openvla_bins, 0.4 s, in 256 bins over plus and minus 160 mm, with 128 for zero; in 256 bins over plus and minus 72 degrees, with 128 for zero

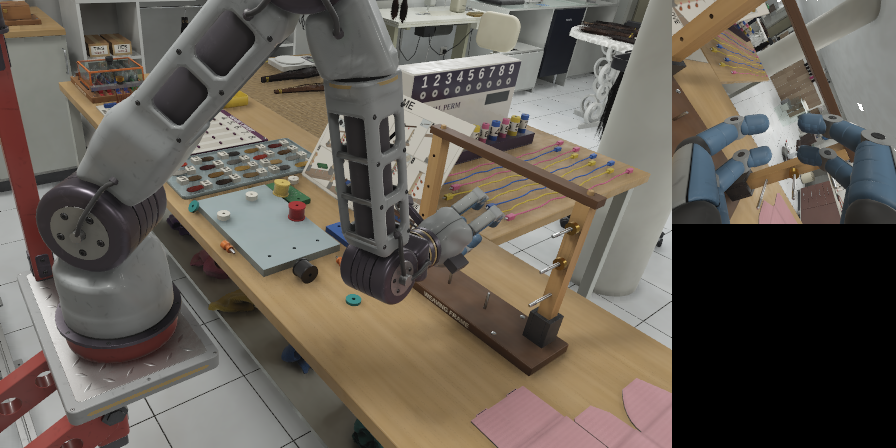R 231 -6 874, 70 -25 67, 42 -62 -67, 26, tips 19 -21 131, 18 21 130, -18 21 131, -18 -21 131. Base. Camera 648, 8 -86 -51

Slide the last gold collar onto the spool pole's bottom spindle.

95 100 164 82 124 108 52 128 128 128 128 128 128 128 128 128 128 128 128 128 128 128
